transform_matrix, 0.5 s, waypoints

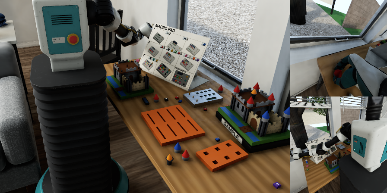R 442 -677 17, 17 -18 -97, -70 -72 1, 18, tips 15 29 124, 24 61 126, 7 64 125, -10 41 66, -21 39 59. Base. Camera -1262 -8 728, 83 -26 -50, -30 -95 0
matrix: 0.694 -0.699 0.173 0.442 -0.674 -0.715 -0.185 -0.677 0.253 0.012 -0.967 0.017; gripper: 0.018; thumb: 0.015 0.029 0.124; index: 0.024 0.061 0.126; middle: 0.007 0.064 0.125; ring: -0.010 0.041 0.066; little: -0.021 0.039 0.059
base: 0.000 0.000 0.000

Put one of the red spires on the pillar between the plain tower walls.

matrix: 0.693 -0.699 0.175 0.442 -0.674 -0.715 -0.184 -0.677 0.254 0.009 -0.967 0.039; gripper: 0.002; thumb: 0.016 0.038 0.122; index: 0.023 0.056 0.124; middle: 0.006 0.060 0.124; ring: -0.010 0.041 0.061; little: -0.020 0.039 0.054
